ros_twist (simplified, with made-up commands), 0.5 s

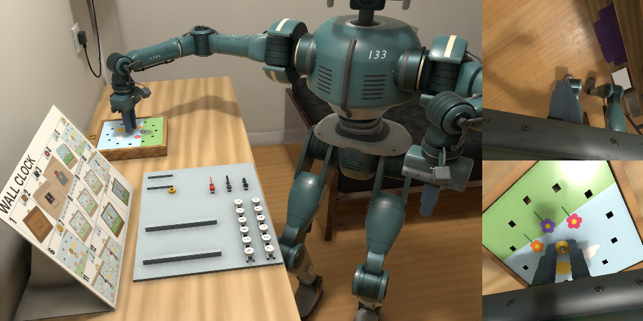R 271 -652 57, 0 0 -100, 97 25 0, 20. L 421 260 148, -1 0 -100, -8 -100 0, 0. Base. Camera 1197 288 690, -74 -43 -52, -48 87 -3

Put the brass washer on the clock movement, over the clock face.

right_twist: {linear: {x: 0.000, y: 0.000, z: -0.011}, angular: {x: 0.00, y: 0.00, z: 0.00}}
right_gripper: {position: 0.000}
left_twist: {linear: {x: 0.000, y: 0.000, z: 0.000}, angular: {x: 0.00, y: 0.00, z: 0.00}}
left_gripper: {position: 0.000}
cmd_vel: {linear: {x: 0.000, y: 0.000}, angular: {z: 0.000}}
